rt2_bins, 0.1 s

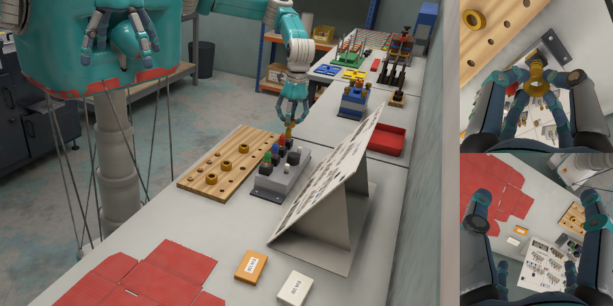R 416 -199 1242, 0 0 -100, 0 100 0, 126, tips 0 -73 123, 72 0 123, 0 72 123, -72 0 123. L 441 361 949, 0 0 -100, -36 93 -1, 27, tips 0 20 123, 20 0 123, 0 -21 123, -21 0 122. Base. Camera 1009 -571 1434, -57 65 -50, 73 68 6

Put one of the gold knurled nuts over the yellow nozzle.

0 128 128 128 128 128 128 0 128 128 128 128 128 128 128 128 128 128 128 128 128 128 123 128 128 128 230 128 128 128 128 128 128 128 128 128 128 128 128 128 128 128
